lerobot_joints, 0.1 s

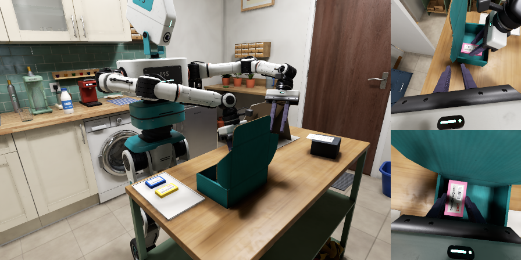R joints 89 -8 -106 59 -102 68 68, 579 87 80, 34 2 -94, 8 -100 0, 57. L joints 98 49 -102 71 -56 63 -53, 613 242 201, 24 -53 -82, -91 -41 0, 32. Torso joints 399. Base. Camera 1118 -525 504, -77 55 -32, 59 80 -4
{"right_j1.pos": 88.8, "right_j2.pos": -8.1, "right_j3.pos": -105.5, "right_j4.pos": 58.8, "right_j5.pos": -102.1, "right_j6.pos": 67.8, "right_j7.pos": 67.8, "right_grip.pos": 45, "left_j1.pos": 97.9, "left_j2.pos": 49.4, "left_j3.pos": -101.8, "left_j4.pos": 70.8, "left_j5.pos": -55.8, "left_j6.pos": 62.7, "left_j7.pos": -52.8, "left_grip.pos": 25, "t1.pos": 399.3, "forward.pos": 0.0, "left.pos": 0.0, "turn_left.pos": 0.0}

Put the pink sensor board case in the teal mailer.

{"right_j1.pos": 85.4, "right_j2.pos": -8.7, "right_j3.pos": -107.4, "right_j4.pos": 56.9, "right_j5.pos": -104.3, "right_j6.pos": 64.9, "right_j7.pos": 68.3, "right_grip.pos": 41, "left_j1.pos": 97.9, "left_j2.pos": 49.5, "left_j3.pos": -101.8, "left_j4.pos": 70.8, "left_j5.pos": -55.7, "left_j6.pos": 62.7, "left_j7.pos": -52.8, "left_grip.pos": 25, "t1.pos": 399.4, "forward.pos": 0.2, "left.pos": 0.0, "turn_left.pos": 0.0}
